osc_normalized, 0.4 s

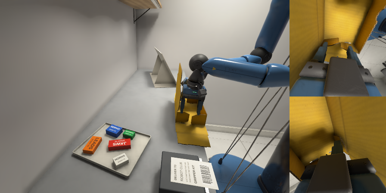R 524 -75 50, 54 12 -83, 84 -3 54, 0. L 485 97 73, 2 1 -100, -100 0 -2, 65. Base. Camera 594 693 423, 16 -89 -44, -98 -18 0

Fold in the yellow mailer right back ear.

[-0.042, -0.004, 0.093, -0.007, -0.002, -0.002, 1.00, 0.000, 0.000, 0.000, 0.000, 0.000, 0.000, -0.40, 0.000, 0.000, 0.000]
